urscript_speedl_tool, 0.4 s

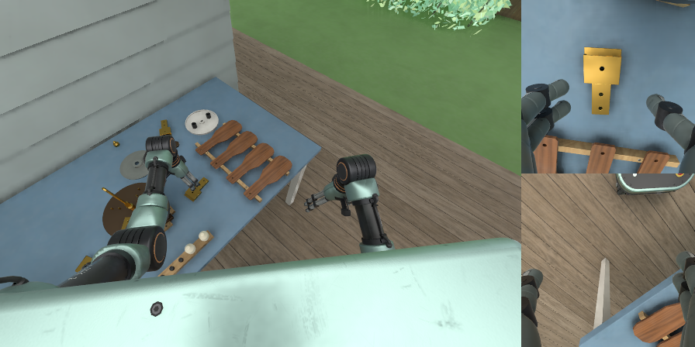R 237 671 264, 0 100 0, -99 0 -10, 126, tips 0 -75 146, 12 74 147, -12 74 147. L -309 747 397, 0 100 2, -82 -1 57, 76, tips 0 47 145, 12 -46 146, -12 -46 147. Base. Camera 850, 0 87 50, 100 0 0

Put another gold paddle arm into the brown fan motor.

speedl(in_tool([0.000, 0.000, 0.000, 0.00, 0.00, 0.00]), a=5) # right
rq_move(0) # right
set_thumb([0.000, 0.000, 0.000]) # right
set_index([0.000, 0.000, 0.000]) # right
set_middle([0.000, 0.000, 0.000]) # right
speedl(in_tool([-0.005, -0.020, 0.011, 0.02, 0.03, 0.00]), a=5) # left
rq_move(101) # left
set_thumb([0.000, 0.000, 0.000]) # left
set_index([0.000, 0.000, 0.000]) # left
set_middle([0.000, 0.000, 0.000]) # left
set_base([0.000, 0.000, 0.000])
